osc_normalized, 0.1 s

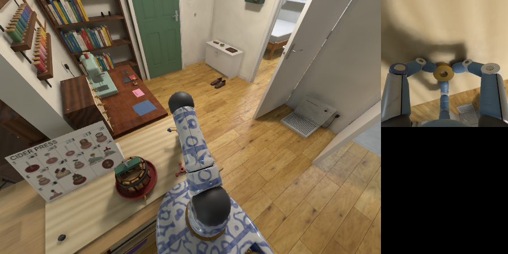R 550 -188 12, 0 0 -100, 58 -82 0, 35, tips 0 -26 133, 21 13 132, -22 13 133. Base. Camera 5 108 856, 55 -36 -75, -55 -83 0

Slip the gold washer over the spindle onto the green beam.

[-0.002, 0.002, -0.004, 0.000, 0.000, 0.000, 0.73, 0.000, 0.019, -0.006, -0.028, -0.010, -0.008, 0.023, -0.016, -0.013, 0.000, 0.000, 0.000]
